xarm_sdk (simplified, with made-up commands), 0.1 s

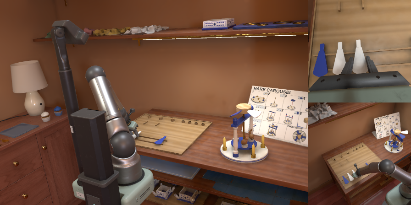R 505 295 814, 50 1 -87, 0 -100 0, 39. Camera -850 -786 1594, 79 53 -32, 52 -85 -10
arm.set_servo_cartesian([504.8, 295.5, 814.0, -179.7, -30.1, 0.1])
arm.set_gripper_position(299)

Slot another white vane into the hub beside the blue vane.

arm.set_servo_cartesian([506.1, 280.1, 826.1, -180.3, -29.2, -1.4])
arm.set_gripper_position(222)
